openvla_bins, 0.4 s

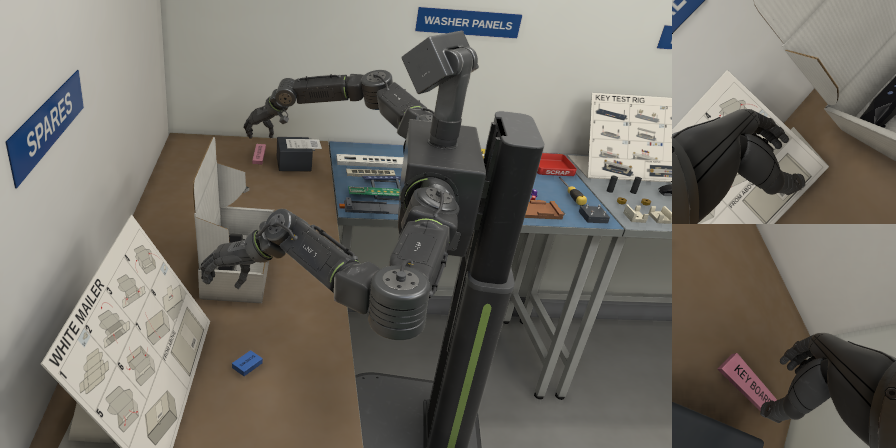R -252 -298 2060, -2 61 79, -100 -3 0, 54, tips 13 6 105, 18 72 105, 3 73 105, -11 73 102, -23 75 92. L -231 115 1283, -28 80 52, 94 34 -1, 45, tips 13 -11 104, 18 -68 105, 3 -68 106, -11 -68 102, -23 -71 91. Base. Camera 1709, 8 -86 -51

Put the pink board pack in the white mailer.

125 143 148 131 129 127 172 128 128 128 128 128 128 128 128 128 128 128 128 128 128 128 128 128 128 128 128 128 144 128 128 128 128 128 128 128 128 128 128 128 128 128 128 128 128 128 128
